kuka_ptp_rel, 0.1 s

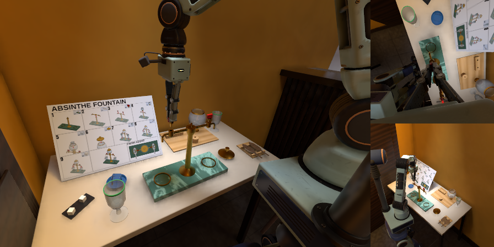R joints -40 18 11 104 -4 58 -51, 332 342 302, 0 0 -100, 97 23 0, 7. Torso joints 392. Base. Camera -164 459 535, 84 -28 -46, -29 -96 6

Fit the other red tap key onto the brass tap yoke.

PTP_REL {A1 -0.09, A2 0.26, A3 0.01, A4 0.19, A5 -0.08, A6 -0.44, A7 0.15}
GRIP(0.0)
